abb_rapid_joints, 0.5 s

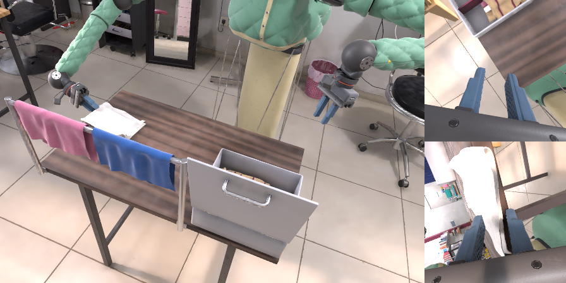R joints 42 54 -68 67 144 -77 -25, 728 -411 763, -13 92 -37, 6 -37 -93, 29. L joints 113 97 -119 138 81 -77 13, 488 457 1072, 17 -9 -98, -49 -87 0, 28. Torso joints 780. Camera 1330 587 1653, -62 -38 -69, -60 80 10
T_ROB_R: MoveAbsJ [42.2,54.0,-68.3,67.0,143.6,-76.7,-24.8], vmax, fine, tool0;
T_ROB_R: g_MoveTo 29.4;
T_ROB_L: MoveAbsJ [113.3,96.6,-119.2,138.0,80.8,-76.7,13.5], vmax, fine, tool0;
T_ROB_L: g_MoveTo 27.7;
Set_torso [780.1];

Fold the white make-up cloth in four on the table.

T_ROB_R: MoveAbsJ [42.2,53.9,-68.3,66.9,143.5,-76.7,-24.5], vmax, fine, tool0;
T_ROB_R: g_MoveTo 20.4;
